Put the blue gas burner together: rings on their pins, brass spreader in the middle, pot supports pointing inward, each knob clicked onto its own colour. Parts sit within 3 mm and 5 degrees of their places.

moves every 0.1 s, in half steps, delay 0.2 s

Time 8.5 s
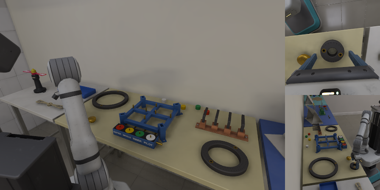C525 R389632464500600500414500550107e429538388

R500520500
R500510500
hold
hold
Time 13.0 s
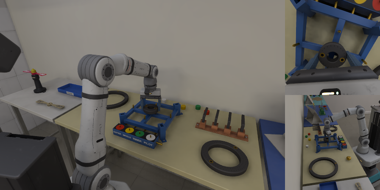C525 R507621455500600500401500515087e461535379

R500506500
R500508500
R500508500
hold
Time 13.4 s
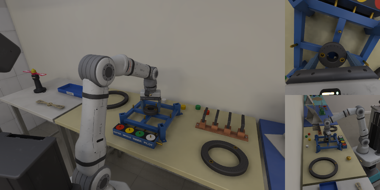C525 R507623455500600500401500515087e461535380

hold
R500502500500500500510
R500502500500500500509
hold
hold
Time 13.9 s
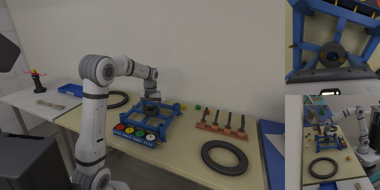C525 R507624455501600500401501515088e461535380

R499498499
R499488499
R501472499
R506446495500502500500
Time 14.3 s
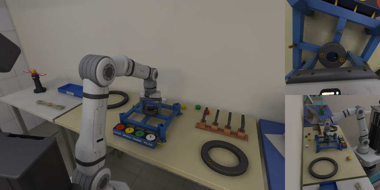C525 R507624455500600500401500515096e461535380

R513422488500506500460
R539432465500520500460
R570462440500534500460
R591490421500542500460
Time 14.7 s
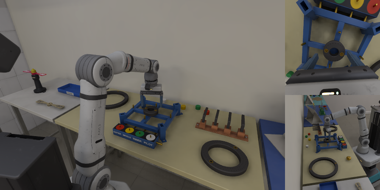C525 R511610452501600500402501521094e460534376

R595508417500544500461
R595518417500546500500
R595520417500546500500
R594518416497546500500
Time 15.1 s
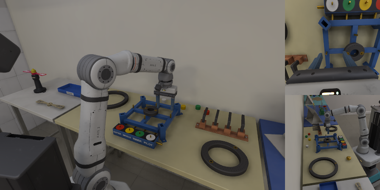C525 R533611433500600501417500555054e464534372

R597518416497546500500
R597520416499544499500
R597518416499544499500
R595518417499546499500
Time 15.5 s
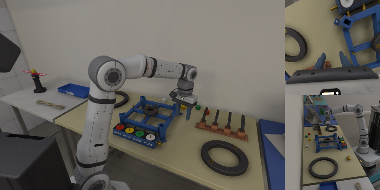C525 R551614417500600500436500577046e473536371

R596522419500546500500
R583530428500540500500
R567540443499532499500
R542544465499518499500
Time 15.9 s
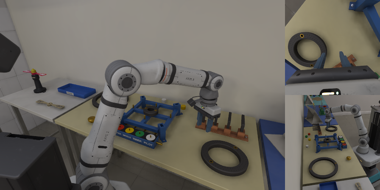C525 R571619400499600501464499593046e486541369

R518542484499508499500
R504528496
hold
hold
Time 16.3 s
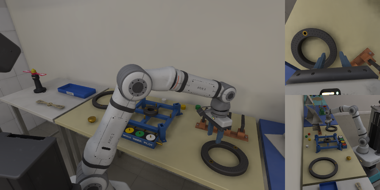C525 R576627395500600500472500596046e491543369

R499500501
hold
R500500500
hold
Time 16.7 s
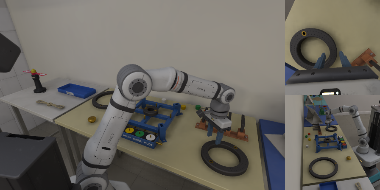C525 R576627396500600500472500596046e491543369

hold
R499510501
R497522503500498500500
R497536503
R499542501500498500500
R500536500
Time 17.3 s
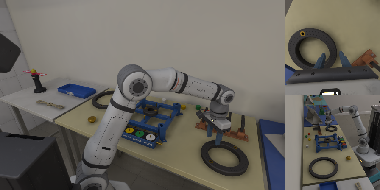C525 R576630396500600500471500596046e492543370

R500524500500498500467
R500512500
R500506500
hold
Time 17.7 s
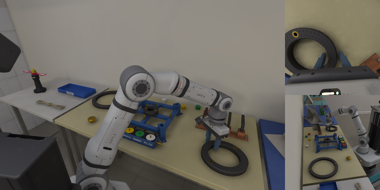C525 R576637396500600500470500595046e494544370

R500498500
hold
hold
R500494500
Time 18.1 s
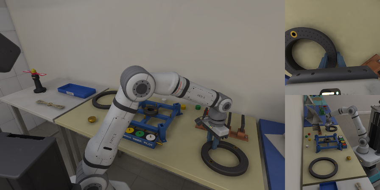C525 R576638396500600500470500595026e494544370

R500490500
R500484500
R499480499
R500478497
R500478497
R501482499
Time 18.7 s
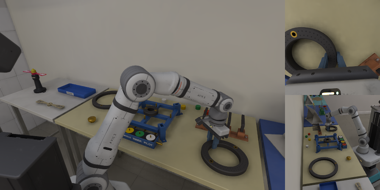C525 R576636396499600502470497595026e493544369

hold
R499482499
R499482499492500497500
R500486497489500497500
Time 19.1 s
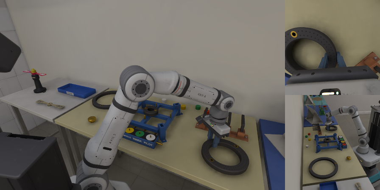C525 R576634396499600503470497595026e493544369

hold
hold
R497490497
hold
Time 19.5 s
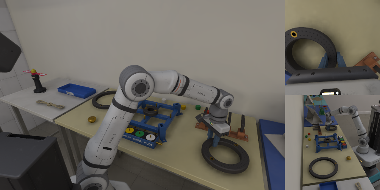C525 R576634396500600501470499595026e493544370

R499488499
R500484497
R499474499492500497500
R497462500
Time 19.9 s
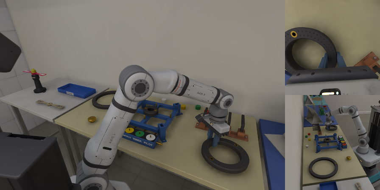C525 R576633396499600501470499595026e492544370

R491450505493498498500
R484442512493496498500
R470438524495494497500
R455438537495490497500
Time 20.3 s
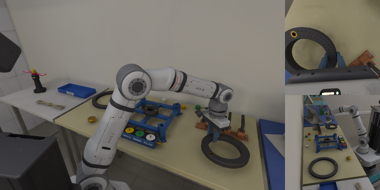C525 R574625398500600499469500595026e489542370

R438446550494488500500
R424454565494486500500
R412464576493482498500
R402474582493480498500
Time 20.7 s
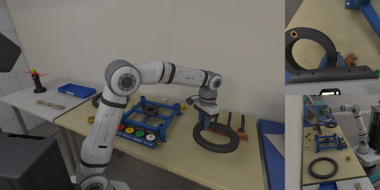C525 R562615409500600500462500592026e479538371

R396484588496480498500
R395488589496478498500
R395488589493478498500
R395488589493478498500
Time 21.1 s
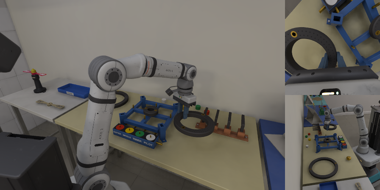C525 R540612427500600500448500586026e468535372

R398488584496480498500
R404490578496480498500
R412490573495482497500
R421492568495484497500
